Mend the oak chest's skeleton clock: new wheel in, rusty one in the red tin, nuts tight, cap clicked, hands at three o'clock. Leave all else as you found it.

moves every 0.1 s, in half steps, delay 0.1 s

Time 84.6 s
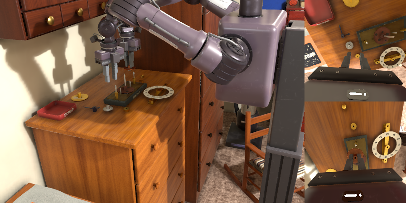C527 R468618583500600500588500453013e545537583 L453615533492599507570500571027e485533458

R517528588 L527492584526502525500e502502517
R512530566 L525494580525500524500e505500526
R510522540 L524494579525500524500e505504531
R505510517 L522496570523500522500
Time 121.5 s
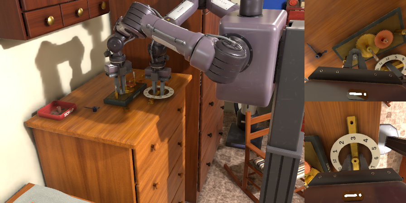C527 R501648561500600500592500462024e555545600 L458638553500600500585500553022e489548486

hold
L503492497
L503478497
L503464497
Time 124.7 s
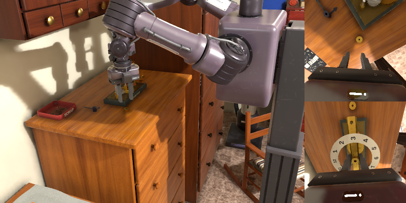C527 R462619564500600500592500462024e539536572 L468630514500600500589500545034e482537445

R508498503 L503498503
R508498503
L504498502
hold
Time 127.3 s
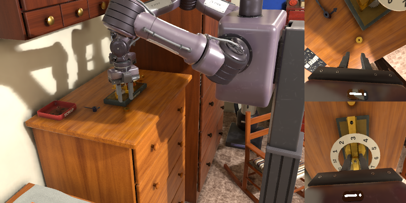C527 R463630564500600500592500461024e537542574 L468630515500600500589500545034e482537445

R504506502
R503506500
R504508499
R506510500
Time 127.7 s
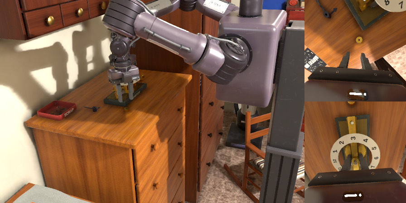C527 R463632564500600500592500461024e537543575 L468630515500600500589500545034e482537445

R504508502
R503506500
hold
hold
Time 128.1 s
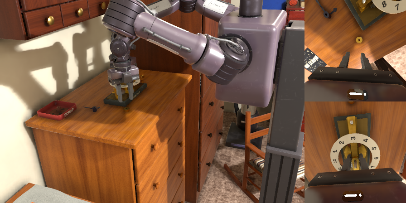C527 R463635564500600500592500461024e536544575 L468630515500600500589500545034e482537445

R504500499500500500512
hold
hold
hold
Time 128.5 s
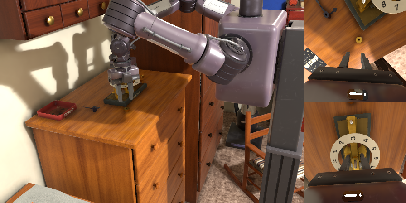C527 R463635564500600500592500461036e536544575 L468630515500600500589500545034e482537445

R504494502 L503500506
R504480502 L501504518501500501500
R504464502 L500510533
R504452502 L497518544
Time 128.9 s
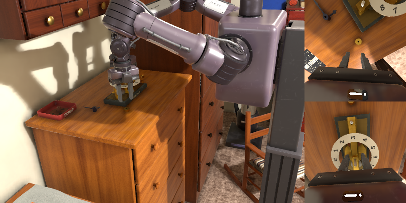C527 R463632564500600500592500461036e537543575 L468631517500600500589500545034e481538447

R508452509 L497522541e498512551
R515460525500502500500 L499524525e499510534
R524474543500506500500 L501520510
R533488562500508500500
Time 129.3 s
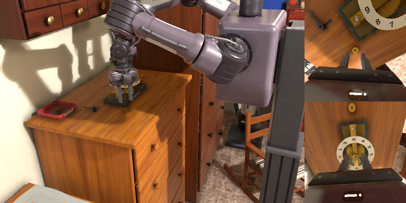C527 R464623568500600500592500460036e539538575 L467637524500600500589500545034e481540455

R540498578500510500500
R544504588500510500500
R544510588500510500500
R539522584500510500500
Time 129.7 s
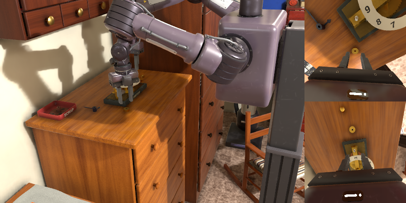C527 R472623586500600500589500454036e547536586 L467637525500600500589500545034e481540455

R536536571500510500500
R529552558500508500500e507538534
R521556538e499544528
R511544517500502500500e492536515
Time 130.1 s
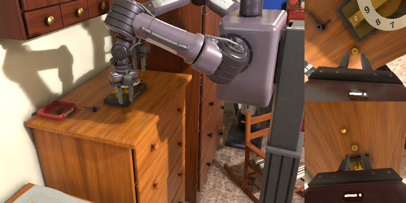C527 R479632600500600499585500448036e552540595 L467637525500600500589500545034e481540455

R504526504
L503500497
hold
hold
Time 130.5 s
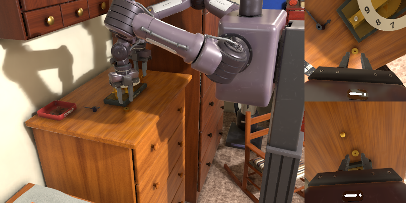C527 R479638602500600499585500447036e552545598 L467637525500600500589500545034e481540455

R503498497
R503504497501500499497 L501502499
R501512499 L500512497
R501522499 L500524497
R501530499e491532505 L500532497
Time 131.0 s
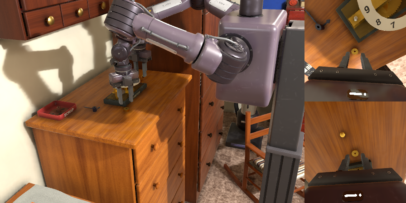C527 R479639602501600500585500447036e552545598 L467638525500600500589500545034e480541456

R503534497e491538508 L501534499
R503530497 L501528499
R501518499 L503518497
L503508497
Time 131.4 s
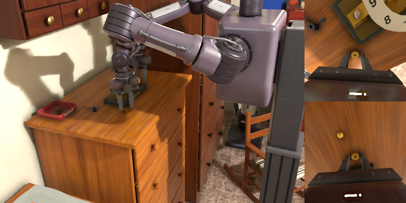C527 R479646602500600500585500447033e551551599 L466646525500600500589500545034e479545457

R503498497
hold
hold
L501498499
